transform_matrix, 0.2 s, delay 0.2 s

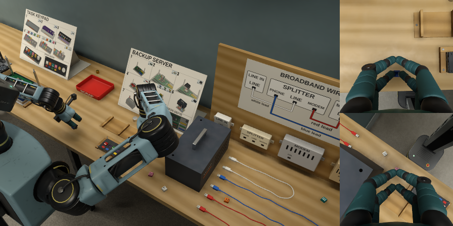R 454 -199 951, -30 -22 -93, -57 82 -1, 0, tips 19 -6 130, 19 7 130, -19 5 130, -19 -8 131. L 449 221 863, 38 -1 -93, -4 -100 0, 0, tips 19 5 130, 19 -8 131, -19 -11 131, -19 14 131. Base. Camera -162 -695 1872, 61 40 -69, 54 -84 0
right matrix: -0.763 -0.575 -0.296 0.454 -0.532 0.818 -0.218 -0.199 0.367 -0.009 -0.930 0.951; gripper: 0.000; thumb: 0.019 -0.006 0.130; index: 0.019 0.007 0.130; middle: -0.019 0.005 0.130; ring: -0.019 -0.008 0.131
left matrix: 0.926 -0.040 0.375 0.449 -0.037 -0.999 -0.015 0.221 0.375 0.000 -0.927 0.863; gripper: 0.000; thumb: 0.019 0.005 0.130; index: 0.019 -0.008 0.131; middle: -0.019 -0.011 0.131; ring: -0.019 0.014 0.131
base: 0.000 0.000 0.000

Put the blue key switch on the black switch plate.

right matrix: -0.763 -0.575 -0.296 0.454 -0.532 0.818 -0.218 -0.200 0.367 -0.009 -0.930 0.950; thumb: 0.019 -0.004 0.129; index: 0.019 0.004 0.129; middle: -0.019 0.001 0.129; ring: -0.019 -0.005 0.129
left matrix: 0.670 -0.690 0.272 0.450 -0.638 -0.724 -0.262 0.122 0.378 0.002 -0.926 0.883; thumb: 0.019 0.003 0.129; index: 0.019 -0.004 0.129; middle: -0.019 -0.005 0.129; ring: -0.019 0.008 0.129
